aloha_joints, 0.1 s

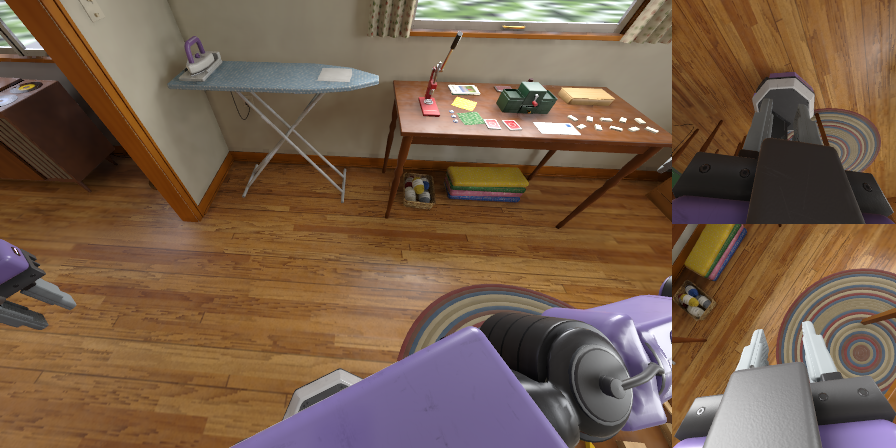R joints 115 107 99 58 -98 -95 47, 212 -920 1062, 16 -57 -81, -96 -27 0, 42. L joints 131 78 69 120 61 129 -154, 403 328 1049, -1 0 -100, 50 -87 0, 27. Torso joints 714. Base. Camera 121 -30 1423, 56 -24 -79, -39 -92 0
[2.285, 1.364, 1.200, 2.090, 1.058, 2.245, -2.693, 0.29, 2.010, 1.862, 1.725, 1.015, -1.718, -1.654, 0.824, 0.44, 0.714, 0.000, 0.000, 0.000]

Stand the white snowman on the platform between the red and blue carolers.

[2.286, 1.366, 1.201, 2.091, 1.057, 2.246, -2.694, 0.29, 2.011, 1.865, 1.730, 1.020, -1.718, -1.659, 0.823, 0.44, 0.714, -0.057, 0.002, -0.070]
